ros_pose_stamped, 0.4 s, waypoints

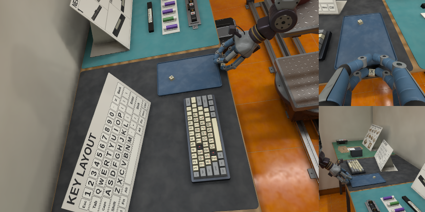R 633 308 31, 73 -8 -68, -11 -99 -1, 0, tips 18 -6 147, 18 8 147, -18 14 147, -18 -15 147. Base. Camera 737 960 731, 16 -57 -81, -98 3 -21
pose: {position: {x: 0.6327, y: 0.3081, z: 0.0314}, orientation: {x: 0.916, y: -0.053, z: 0.398, w: 0.018}}
gripper: {position: 0.0000}
thumb: {thumb_x: 0.0184, thumb_y: -0.0058, thumb_z: 0.1470}
index: {index_x: 0.0184, index_y: 0.0076, index_z: 0.1472}
middle: {middle_x: -0.0184, middle_y: 0.0137, middle_z: 0.1473}
ring: {ring_x: -0.0184, ring_y: -0.0145, ring_z: 0.1473}
base: {forward: 0.0000, left: 0.0000, turn_left: 0.000}

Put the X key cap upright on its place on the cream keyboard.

pose: {position: {x: 0.6326, y: 0.3084, z: 0.0508}, orientation: {x: 0.915, y: -0.052, z: 0.399, w: 0.019}}
thumb: {thumb_x: 0.0184, thumb_y: -0.0029, thumb_z: 0.1450}
index: {index_x: 0.0184, index_y: 0.0020, index_z: 0.1442}
middle: {middle_x: -0.0184, middle_y: 0.0047, middle_z: 0.1443}
ring: {ring_x: -0.0184, ring_y: -0.0053, ring_z: 0.1444}
base: {forward: 0.0000, left: 0.0001, turn_left: 0.000}
